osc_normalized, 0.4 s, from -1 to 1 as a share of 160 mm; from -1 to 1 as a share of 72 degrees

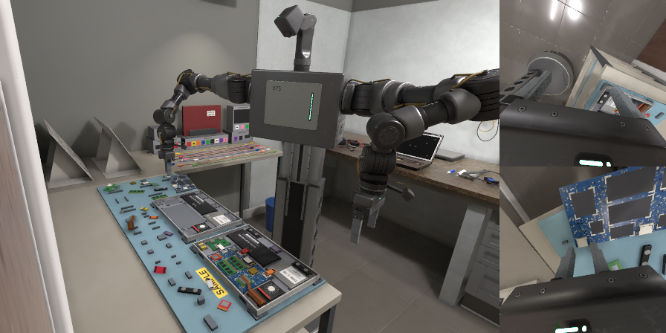R 122 -638 53, -2 -3 -100, 57 82 -3, 30. L 397 338 159, 0 0 -100, 97 -26 0, 110. Base. Camera 1182 364 570, -85 -42 -32, -46 89 5

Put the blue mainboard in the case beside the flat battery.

[-0.002, -0.002, -0.106, -0.004, -0.005, 0.000, 0.46, 0.000, 0.000, 0.000, 0.000, 0.000, 0.000, -1.00, 0.000, 0.000, 0.000]
